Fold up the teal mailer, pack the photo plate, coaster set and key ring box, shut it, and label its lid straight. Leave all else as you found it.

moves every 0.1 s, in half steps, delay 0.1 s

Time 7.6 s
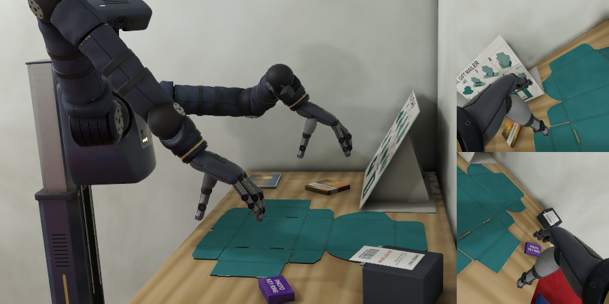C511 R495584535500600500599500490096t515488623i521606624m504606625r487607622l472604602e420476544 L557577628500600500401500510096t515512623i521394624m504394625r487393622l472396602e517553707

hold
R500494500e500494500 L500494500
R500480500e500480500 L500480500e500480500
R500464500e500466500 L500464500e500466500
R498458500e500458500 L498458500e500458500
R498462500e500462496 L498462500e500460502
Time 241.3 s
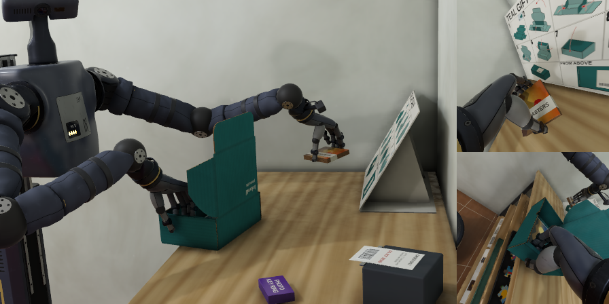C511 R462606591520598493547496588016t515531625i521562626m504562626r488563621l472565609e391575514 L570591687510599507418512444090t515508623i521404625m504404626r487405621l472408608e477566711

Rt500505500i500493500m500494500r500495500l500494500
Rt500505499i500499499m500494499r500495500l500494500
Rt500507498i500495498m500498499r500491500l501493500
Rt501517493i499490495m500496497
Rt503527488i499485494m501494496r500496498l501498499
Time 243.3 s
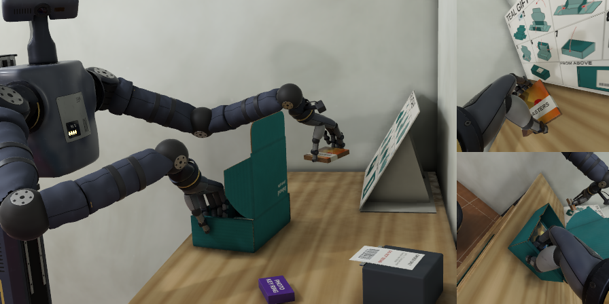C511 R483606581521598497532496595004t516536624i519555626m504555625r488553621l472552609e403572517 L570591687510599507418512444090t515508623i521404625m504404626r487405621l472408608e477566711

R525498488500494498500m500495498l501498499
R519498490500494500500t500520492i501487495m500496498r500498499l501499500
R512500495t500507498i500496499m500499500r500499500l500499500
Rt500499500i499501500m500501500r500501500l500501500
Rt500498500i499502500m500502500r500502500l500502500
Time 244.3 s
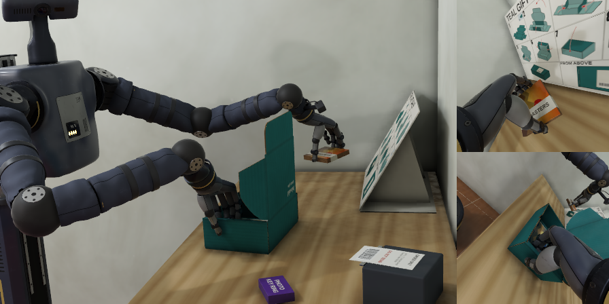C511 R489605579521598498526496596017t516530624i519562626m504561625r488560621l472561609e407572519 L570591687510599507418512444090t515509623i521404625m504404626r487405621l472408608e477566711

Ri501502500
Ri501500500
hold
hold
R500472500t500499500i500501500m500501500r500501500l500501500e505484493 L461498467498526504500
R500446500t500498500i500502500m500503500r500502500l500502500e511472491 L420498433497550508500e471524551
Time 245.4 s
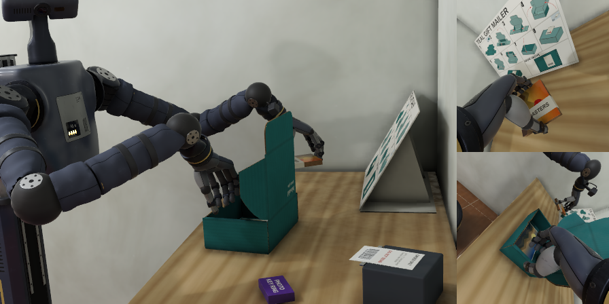C511 R488591575521598497529497596036t515521624i521572625m504572625r488573621l472575609e408565515 L546590668504600501400504492090t515509623i521404625m504404626r487405621l472408608e470572722

R471484406502518500500t500496500r500504500 L395498445500536502500
R496486410507532505500t500495500i500505500m500505500r500505500l500505500 L395500451500532502500e484510520
R522492414511548509500i500503500 L401500449498530502500
R534496414513556511500t500494500i500506500m500506500r500506500l500506500 L418502433498524502500
R536496412513558511500t500497500i500503500m500503500r500503500l500503500 L434502416500518502500
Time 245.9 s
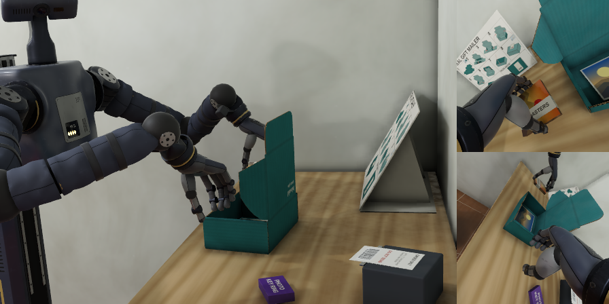C511 R485587550517598497553494584048t515515624i521579625m504579625r488579621l472581610e394560508 L518590652502600500403502526090t515509623i521404625m504404626r487405621l472408608e465576727

R536496410513558511500t500493500i500507500m500507500r500506500l500506500 L445502405500514502500
R540498414513556511500t500497500i500503500m500503500r500503500l500502500 L449502402500512500500
R559500426511552505500t501493500i500507500m501507500r500507500l500505499 L449502402500512500500
R581506438506548497500t501497500i500503500m501503500r500503500l500502499e543498514 L453500406500512500500
R596514447501546494500t500493500i500506500m500506500r500506500l500507497 L474504410
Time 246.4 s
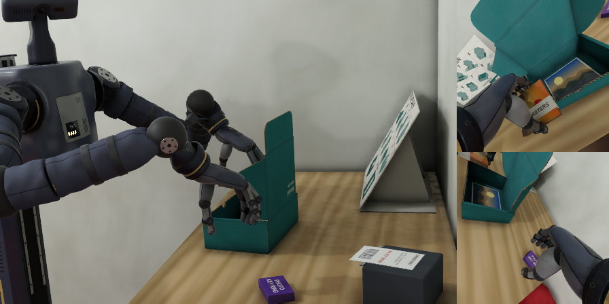C511 R497586527507600503589492545063t515508624i521586625m504586625r488587621l473587610e396559508 L502591627502600500408502539090t515509623i521404625m504404626r487405621l472408608e469581708

R594514453501542492500l500505498 L498504416498500500500
R560510474499524494500 L511506423498496502500
L518506430500496500500e510486437
R502498502498502498500 L531510445
R498498502 L543516462
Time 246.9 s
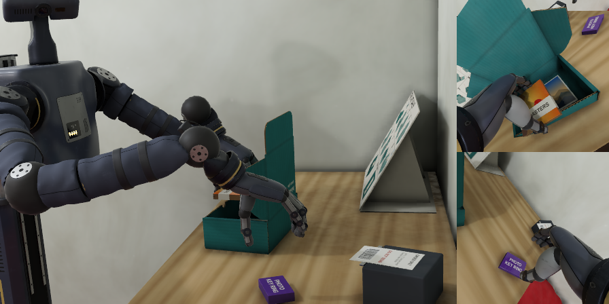C511 R515589518512599503598488518075t515501624i521592625m504592625r488592621l472594607e408559513 L501593605501600500408501540090t515509623i521404625m504404626r487405621l472408608e472580687

L532536481
L516554495
L504562502
L500558502t499469502i500520501
L500544502
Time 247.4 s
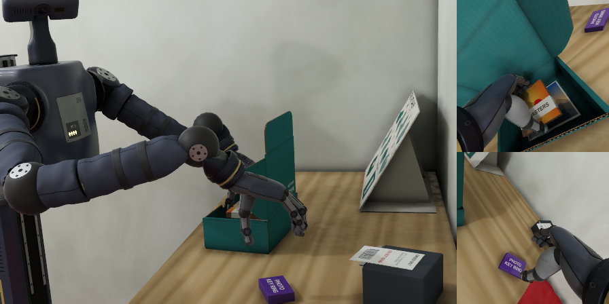C511 R515589518512599502598488517076t515501624i521592625m504592625r488592621l472594607e408559513 L508604599501600500408501540090t515509623i521404625m504404626r487405621l472408608e471582684

L500530502
L500522500
L498520500t499476503i500515502m501508500r501504500
L498512500t500492502i500505501m500503500r500501500
Lt500501500i500499500m500499500r500499500l500499500
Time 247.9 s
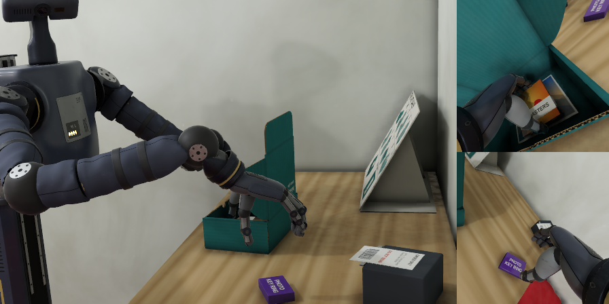C511 R515589518512599502598488517076t515501624i521592625m504592625r488592621l472594607e408559513 L508613599501600499408502540090t515509623i521404626m504404626r487405621l472408608e468586686

Lt500501500i500498500m500498500r500498500l500498499
Lt500502500i500497500m500496500r500496500l500497499
Lt500503499m500496500r500495500l500496498
Lt501504499i500494499m500492500r500491500l500490495
Lt500501500i500494499l500492496
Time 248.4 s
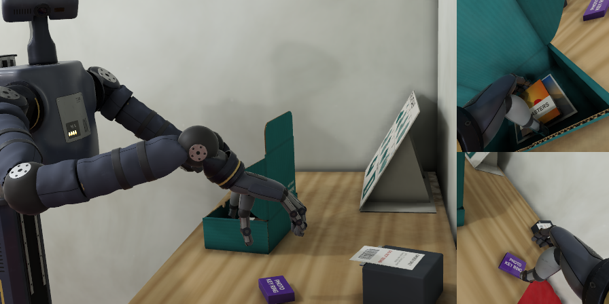C511 R515589518512599502598488517076t515501624i521592625m504592625r488592621l472594607e408559513 L508613599502600499408502540096t515514622i521400626m504399626r487399621l473404607e468586686

Lt500498501
Ll499497498
hold
hold
R500520500500498500500t500501500i500499500m500499500r500499500l500499501 L500486500t501500500i500497499m500499499r500498500
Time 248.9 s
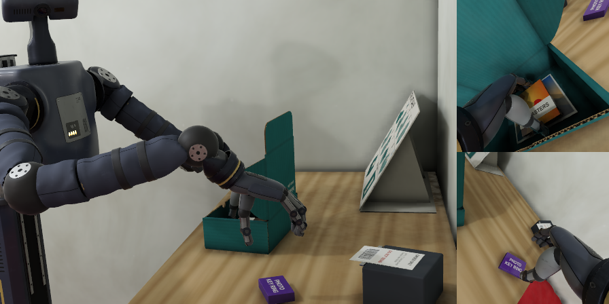C511 R515589518512599502598487517076t515501624i521592625m504592625r488592621l472594607e408559513 L508613599502600499408502540096t515513623i521396625m504394626r487394621l472398603e468586686

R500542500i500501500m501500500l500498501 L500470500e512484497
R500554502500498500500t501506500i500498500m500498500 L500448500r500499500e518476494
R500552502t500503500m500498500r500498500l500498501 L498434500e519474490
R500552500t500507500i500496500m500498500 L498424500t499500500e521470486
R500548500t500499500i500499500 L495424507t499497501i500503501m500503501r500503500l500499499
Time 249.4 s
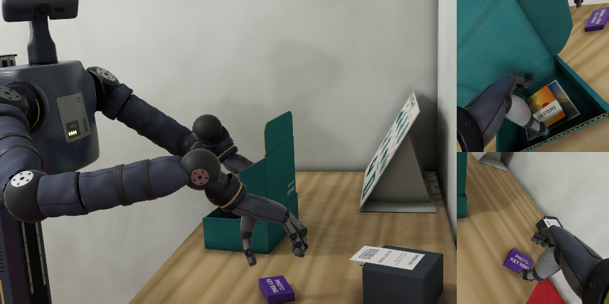C511 R515601518512599502597487518070t515505624i521590625m504590625r488591621l472592608e407563514 L508601599502600499408502540096t516513623i521393624m504393625r487392621l472398604e471582685

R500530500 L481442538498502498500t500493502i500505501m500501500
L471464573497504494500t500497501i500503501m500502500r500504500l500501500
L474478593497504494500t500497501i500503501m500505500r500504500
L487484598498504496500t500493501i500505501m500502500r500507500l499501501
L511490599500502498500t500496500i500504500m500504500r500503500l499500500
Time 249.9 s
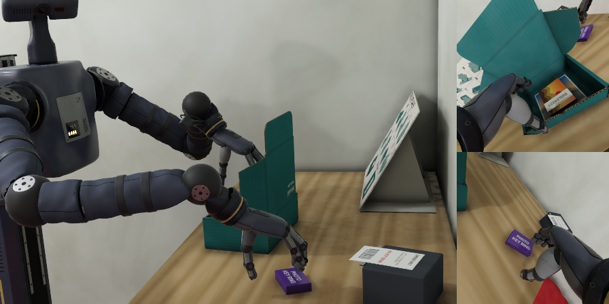C511 R515606518512599502597487518070t515505624i521589625m504590625r488590621l472591608e407566515 L503589615506600497409507542095t515508624i521398625m504398625r487398621l473403606e472580695

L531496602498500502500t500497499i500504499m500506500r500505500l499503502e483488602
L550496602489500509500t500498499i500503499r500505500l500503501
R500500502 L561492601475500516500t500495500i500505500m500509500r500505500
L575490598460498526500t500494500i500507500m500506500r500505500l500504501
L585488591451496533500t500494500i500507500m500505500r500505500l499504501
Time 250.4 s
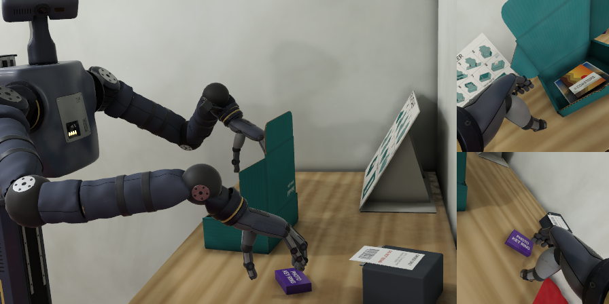C511 R515606518512599502597487518070t515505624i521589625m504590625r488590621l472591608e407566515 L514587642498599484409505542078t515500624i521407625m504407625r487406621l473409608e466578723

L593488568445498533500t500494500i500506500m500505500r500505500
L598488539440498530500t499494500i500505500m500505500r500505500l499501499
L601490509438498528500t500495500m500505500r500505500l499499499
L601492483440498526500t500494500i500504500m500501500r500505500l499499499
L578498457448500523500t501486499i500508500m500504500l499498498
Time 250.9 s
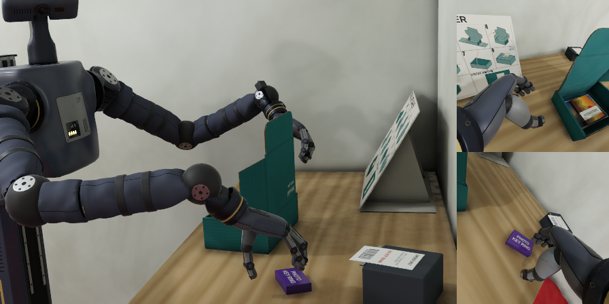C511 R515606518512599502597487518070t515505624i521589625m504590625r488590621l472591608e407566515 L539582652472571436408500539061t515491624i521415625m504414625r487414621l473417611e463578727

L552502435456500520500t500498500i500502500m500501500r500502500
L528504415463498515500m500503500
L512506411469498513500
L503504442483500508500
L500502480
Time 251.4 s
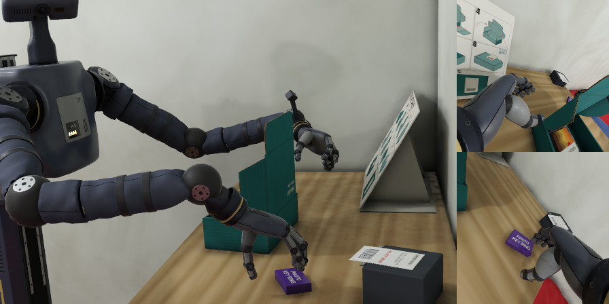C511 R515606518512599502597487518070t515505624i521589625m504590625r488590621l472591608e407566515 L550582632463538415408500540055t515488624i521418625m504417625r487417621l472415609e470581705

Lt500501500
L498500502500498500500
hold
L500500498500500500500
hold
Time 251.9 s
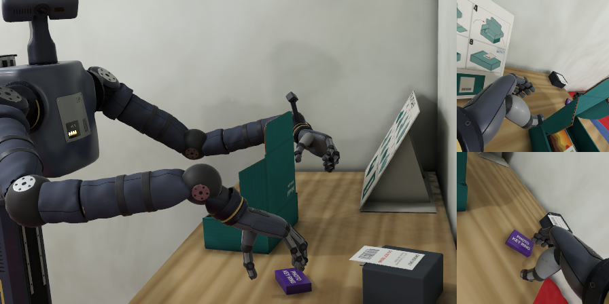C511 R515606518512599502597487518070t515505624i521589625m504590625r488590621l472591608e407566515 L550582631464537415408500539056t515489624i521418625m504418625r487417621l472415609e470581704

hold
hold
hold
R500468500t500497500i500502500m500502500r500502500l500502499
R502438504i500503500m500503500r500503500l500503499
R518440518
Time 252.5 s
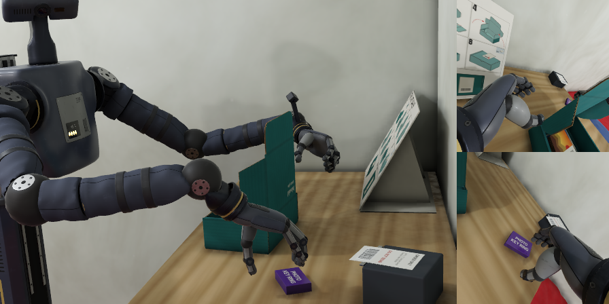C511 R515602518513599502597487518072t515503624i521590625m504591625r488591621l473591608e407565515 L550582631464538415408500539056t515489624i521418625m504418625r487417621l472415609e470581704

R534466537i500501500m500501500r500501500l500502499
R542498542500500502500m500499500r500499500
R538526537t500502500i500497500m500497500r500497500l500498501
R520548522t500507500m500498500
R505558506t500502500i500498500m500498500
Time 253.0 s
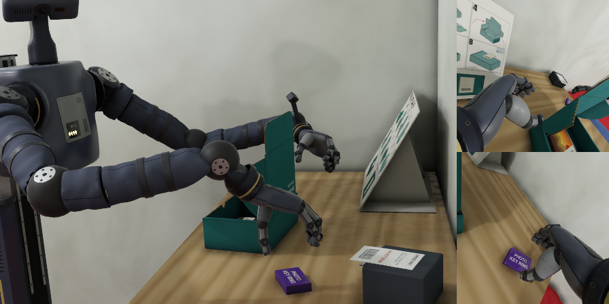C511 R523599527511599502598488519072t515503624i521590625m504590625r488591621l472593608e415563519 L550582631464537415408500539056t515489624i521418625m504418625r487417621l472415609e470581704

R498540500t500507500i500497500m500497500
Rt500498500i501500500m500499500
Ri500501500
Rm500501500
hold
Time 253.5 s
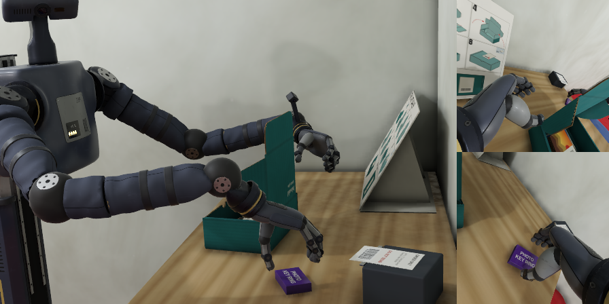C511 R523606527512599502598488518069t515505624i521589625m504589625r488590621l473592608e416566521 L550582631464537415408500539056t515489624i521418625m504418625r487417621l472415609e470581704

hold
R500518498t500501500i500499500r500499500l500499500e500500500
R500534498i500500499
R500536498t500505500i500498500m500498500
R500528500t500501500i500499500m500499500
R500522500t500499500
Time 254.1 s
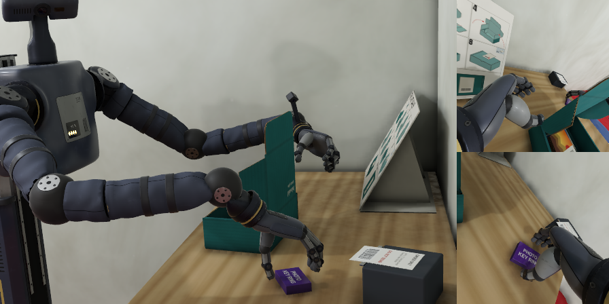C511 R523612527512599502598488518068t515506624i521589625m504589625r488589621l473590608e415568521 L550582631464537415408500539056t515489624i521418625m504418625r487417621l472415609e470581704

R500518500
R500510500
hold
R500508500
hold
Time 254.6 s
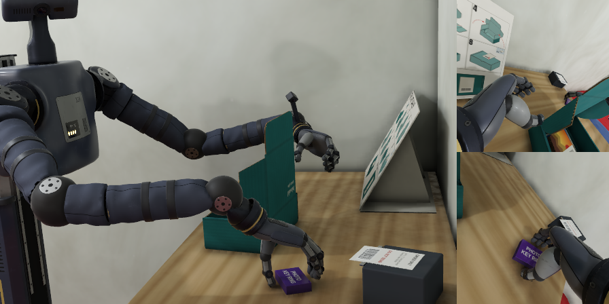C511 R524615527512599502598488518067t514506624i521588625m504588625r488589621l473591608e416569522 L550582631464537415408500539056t515489624i521418625m504418625r487417621l472415609e470581704

Rt501504500i500495500m500496500r500496500l500493501
Rt501512500i500487500m500488500r500488500l500485501
Ri500488500m500488500r500488500
Rt500512500i500488500m500488500r500488500l500489500
Rt500511500i500488500m500488500r500488500l500490500
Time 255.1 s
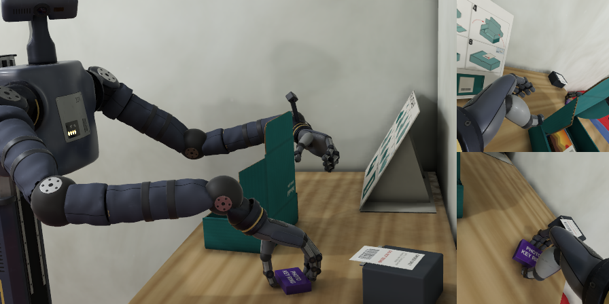C511 R523615527511599502598489518051t515511624i521577625m504578625r488579622l473577609e416569522 L550582631464537415408500539056t515489624i521418625m504418625r487417621l472415609e470581704

Rt500504500i500499500m500500499r500495500l500498500
Rt501517498i500496499m500500499r500498500
Rt502529494i500491497m500498498r500497499
Rt502531493i500488497m500494498
R500498500t502531493i499484496m500490498l500498500
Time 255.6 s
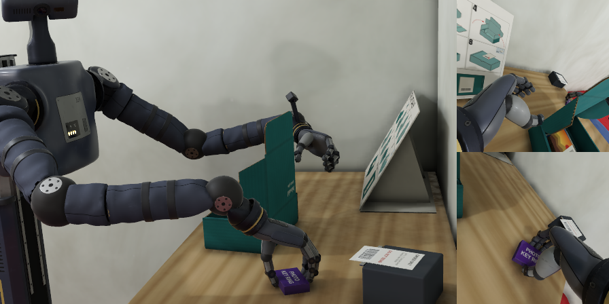C511 R523615527511599502598488518045t515514624i521574625m504575625r487574622l473572609e416569522 L550582631464537415408500539056t515489624i521418625m504418625r487417621l472415609e470581704

R500488500i499483496l500496500
R500472500t501530493
R500458500t500530493
R500442500
R500430502
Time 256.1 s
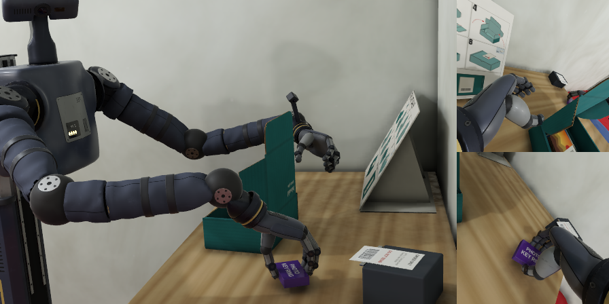C511 R524610527512599502598488518044t516515624i520574625m504574625r487574622l473569609e416567521 L550582631464537415408500539056t515489624i521418625m504418625r487417621l472415609e470581704

R500418500
R500416500
R500444500
hold
R498500500
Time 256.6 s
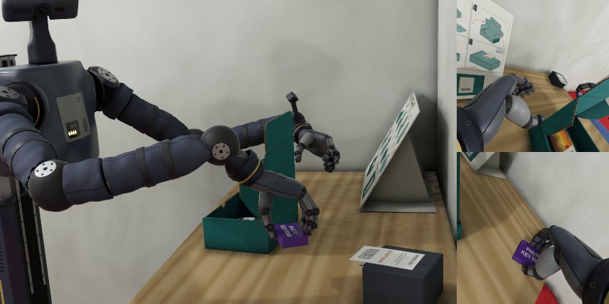C511 R524591527512599502598488518044t516515624i520574625m504574625r487574622l473569609e417560519 L550582631464537415408500539056t515489624i521418625m504418625r487417621l472415609e470581704

hold
Rt499530493r501495499
R492500503500502500500
R451498509500514504500e455502472
R405496517501528508500e417498451
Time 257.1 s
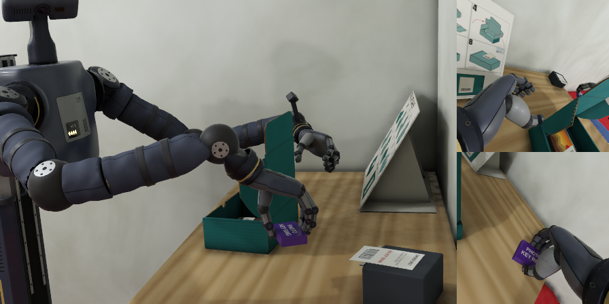C511 R523591527512599502598488518044t515515624i520574625m504574625r487574622l473569609e416560518 L550582631464537415408500539056t515489624i521418625m504418625r487417621l472415609e470581704

R381496519501534508500
R377496521501534510500
R384496527501532512500
R397498536501530510500
R427500563501526506500
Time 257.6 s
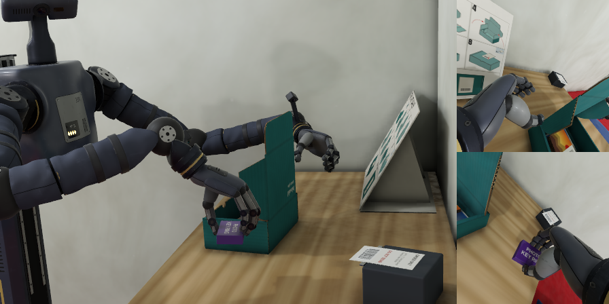C511 R493590532505600500599495489044t515515624i520573625m504574625r487574622l473569609e393559507 L550581631464537415408500539056t515489624i521418625m504418625r487417621l472415609e470581704

R458500592500520504500
R474500607500516504500
R482500610500514502500
R498500607500512500500e578526541
R516500603500508502500t499530493
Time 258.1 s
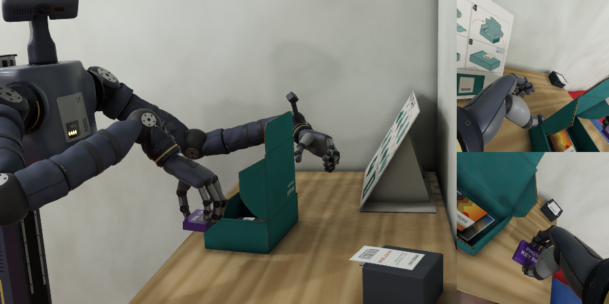C511 R481590555502600500595498470044t515515624i520573625m504574625r487574622l473569609e398564510 L550582631464537415408500539056t515489624i521418625m504418625r487417621l472415609e470581704

R529502602500504502500
R537504601
R539502599500502500500
R539502595500504500500
R544504584e567498572
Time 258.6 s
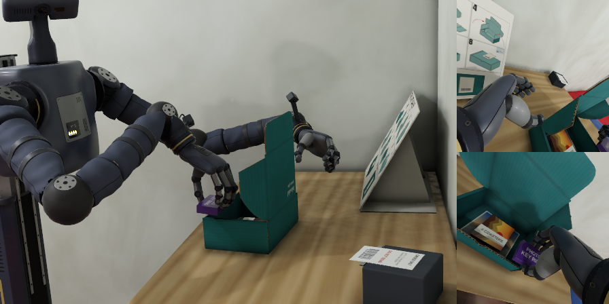C511 R488590583501600500594499465044t515515624i520573625m504574625r487574622l473569609e422570528 L550582631464538415408500539056t515489624i521418625m504418625r487417621l472415609e470581704

R551506570500504500500
R555506557500506500500
R557510549
R553522525500502498500
R543536504
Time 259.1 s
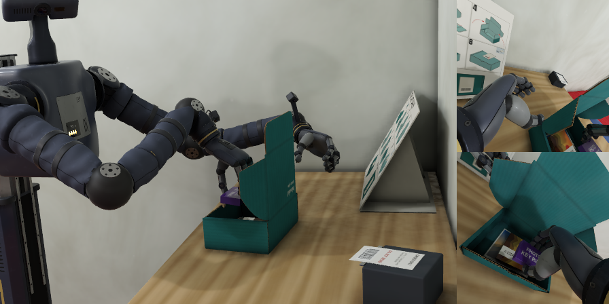C511 R502592602500600499592499462044t515515624i520573625m504574625r487574622l473569609e437569546 L550582631464537415408500539056t515489624i521418625m504418625r487417621l472415609e470581704

R524550496
R508556495
R500548498
R500532498e493508495
R500526500
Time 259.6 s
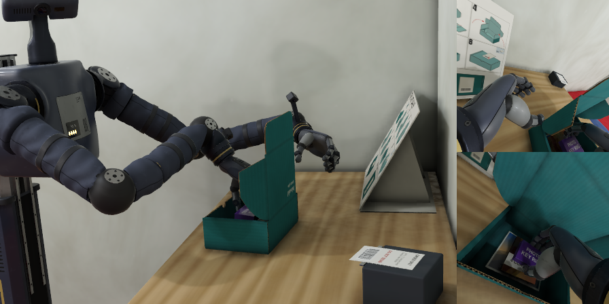C511 R508604602501600499592498461044t515515624i520573625m504574625r487574622l473569609e436573549 L550582631464538415408500539056t515489624i521418625m504418625r487417621l472415609e470581704

R500520500t499523496i500488498m501493499r500496499
R498512500t499508499i500496499m500498499r500499500
Rt500499500i500501500m500501500r500501500l500501500
Rt500498500i500502500m500502500r500502500l500503500
Rt500498500i500503500m500503500r500504500l500504500
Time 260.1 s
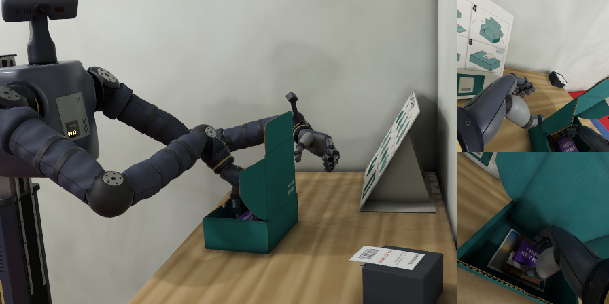C511 R508609602502600499592498461046t514513624i520574625m504574625r487574622l473569609e435574549 L550582631464537415408500539056t515489624i521418625m504418625r487417621l472415609e470581704

Rt500497500i500504500m500504500r500505500l500505500
R500500500t500494500i500508500m500509500r500509500l500516500
Rt501497500
Rt501500500l500509499
Rm500501500
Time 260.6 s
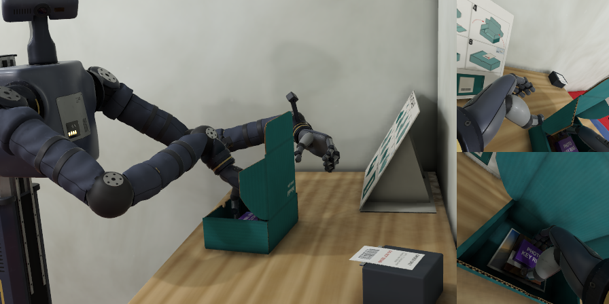C511 R508609602502600499592498461061t515507624i520582625m504583626r487584622l472585610e435574549 L550582631464537415408500539056t515489624i521418625m504418625r487417621l472415609e470581704

hold
Rt500501500
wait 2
R500488500i501501500m500501500
R500474500t500499500i501502500r500501500l500501500
R498460500
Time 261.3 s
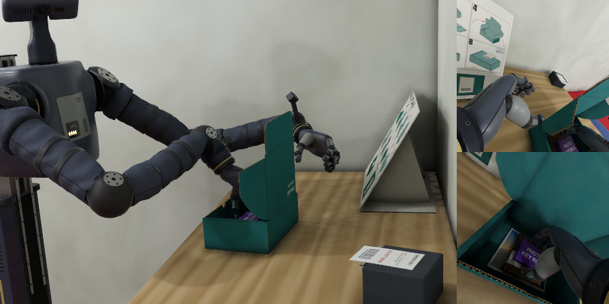C511 R508608602502600499592498461060t515509624i521584625m504584625r487585622l472587609e435574549 L550582631464537415408500539056t515489624i521418625m504418625r487417621l472415609e470581704

R498450500i500501500
R498440500
R492436499t500501500i500499500l500499500
R461450488498498498500
R429466470497496494500m500499500r500499500e471496446
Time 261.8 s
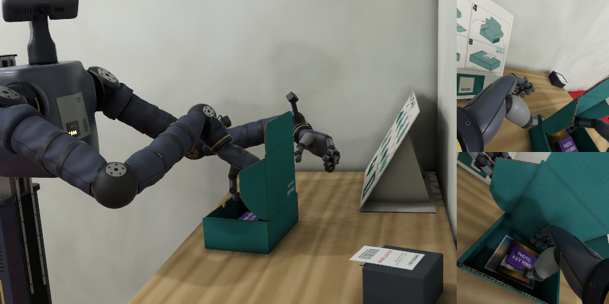C511 R508594602502600499592498461062t515508624i521585625m504585625r487586622l472588609e438569549 L550582631464537415408500539056t515489624i521418625m504418625r487417621l472415609e470581704

R417478451497496494500
R424484437498496496500
R439490421
R451496408502500500500m500501500
R462496393516500497500r500501500e395490407
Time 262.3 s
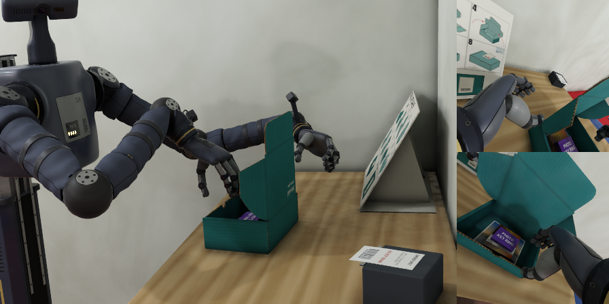C511 R489588588507600498593493464060t515509624i521584625m504584625r487585622l472587609e426569531 L550582631464537415408500539056t515489624i521418625m504418625r487417621l472415609e470581704

R471494384531500493500t500499500i500501500l500501500
R479490377547502490500m500501500
R491488376559502487500
R516488388563502482500
R542488406562502478500t500501500i500499500r500499500l500498500
